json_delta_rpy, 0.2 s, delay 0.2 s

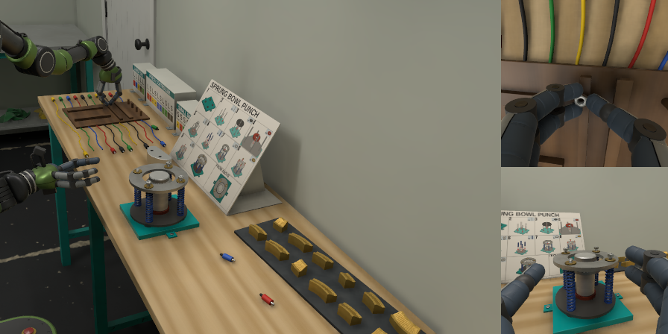R 331 -175 159, 95 -26 17, -28 -96 9, 86, tips 0 -52 146, 12 51 146, -12 51 147. L 596 649 28, -12 1 -99, 99 -1 -12, 3, tips 0 10 144, 12 -10 146, -12 -9 145. Base. Camera 54 -1386 783, 47 76 -44, 87 -49 9

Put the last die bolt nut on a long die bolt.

{"left": {"position": {"x": -0.8, "y": -0.6, "z": 7.0}, "grip": 0.00, "thumb": {"thumb_x": 0.0, "thumb_y": -3.7, "thumb_z": -1.7}, "index": {"index_x": 0.0, "index_y": 3.3, "index_z": -1.1}, "middle": {"middle_x": 0.0, "middle_y": 2.4, "middle_z": -0.1}}}
